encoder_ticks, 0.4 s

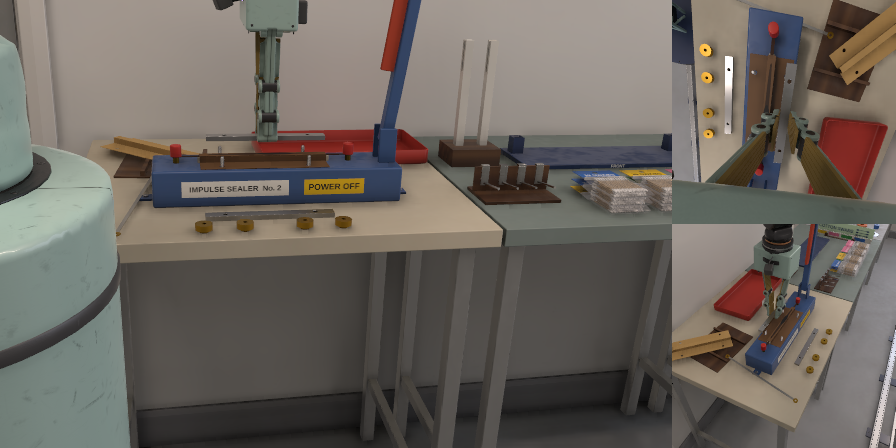R joints 27 44 110 2 25 -120, 689 -337 111, 3 0 -100, 100 0 3, 17. Torso joints 165. Base. Camera -530 -194 408, 91 -20 -36, -20 -98 4
2361,2546,3299,2072,2329,687,17,165,0,0,2048

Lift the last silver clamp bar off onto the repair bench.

2384,2616,3164,2056,2407,679,9,164,0,0,2048
